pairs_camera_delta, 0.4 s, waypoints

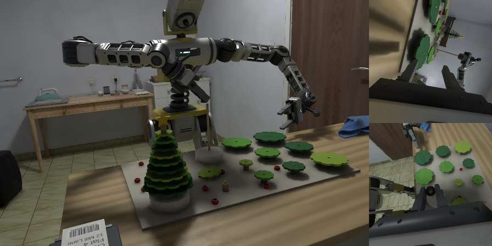R 66 -89 909, 70 58 41, 37 20 -91, 23. L 420 -12 1141, -75 45 -48, -28 -88 -39, 61. Base. Camera 377, -6 -97 -24

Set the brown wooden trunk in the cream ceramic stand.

R: position x=+11 y=+17 z=+9 rotation rx=+0.0 ry=+0.1 rz=+0.0 grip=-6 | L: position x=-1 y=+24 z=+5 rotation rx=+0.0 ry=+0.0 rz=-0.1
